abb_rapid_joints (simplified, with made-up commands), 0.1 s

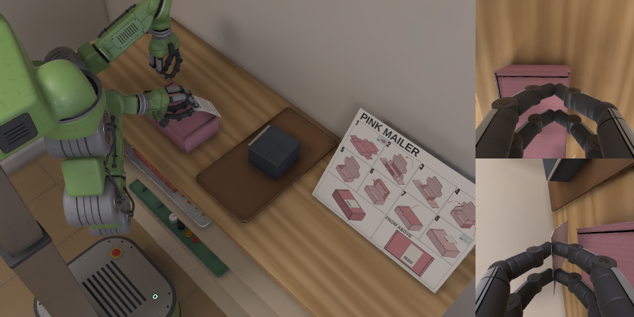R joints -52 -27 36 103 92 97 30, 475 -40 1014, 87 -25 -43, -41 11 -90, 0, tips 18 -7 146, 18 4 145, -18 5 146, -18 -7 146. L joints -9 -8 79 42 119 150 -54, 519 128 1001, 0 0 -100, 100 -3 0, 0, tips 18 5 146, 18 -6 146, -18 -5 147, -18 6 147. Torso joints 764. Base. Camera -137 -885 2110, 42 44 -80, 72 -69 0
T_ROB_R: MoveAbsJ [-51.6,-26.8,35.7,103.3,92.4,97.3,29.9], v10, fine, tool0;
T_ROB_R: g_MoveTo 0.0;
T_ROB_R: Set_thumb [18.5,-7.4,145.8];
T_ROB_R: Set_index [18.4,4.4,145.4];
T_ROB_R: Set_middle [-18.4,5.0,145.6];
T_ROB_R: Set_ring [-18.4,-6.6,146.2];
T_ROB_L: MoveAbsJ [-9.1,-7.7,79.4,41.6,118.5,149.5,-54.1], v10, fine, tool0;
T_ROB_L: g_MoveTo 0.0;
T_ROB_L: Set_thumb [18.4,5.3,146.3];
T_ROB_L: Set_index [18.4,-6.2,146.3];
T_ROB_L: Set_middle [-18.4,-5.4,147.0];
T_ROB_L: Set_ring [-18.4,5.9,146.8];
Set_torso [764.1];
Set_base [0.0,0.0,0.0];

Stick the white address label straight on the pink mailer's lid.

T_ROB_R: MoveAbsJ [-56.4,-28.7,33.2,105.5,96.2,88.0,33.8], v300, fine, tool0;
T_ROB_R: Set_thumb [18.5,-0.5,142.8];
T_ROB_R: Set_index [18.4,-4.7,141.4];
T_ROB_R: Set_middle [-18.4,-4.2,141.6];
T_ROB_R: Set_ring [-18.4,6.3,139.4];
T_ROB_L: Set_thumb [18.4,1.2,145.2];
T_ROB_L: Set_index [18.4,-1.2,144.3];
T_ROB_L: Set_middle [-18.4,1.6,144.0];
T_ROB_L: Set_ring [-18.4,-1.2,143.8];
Set_base [0.0,-0.1,0.0];
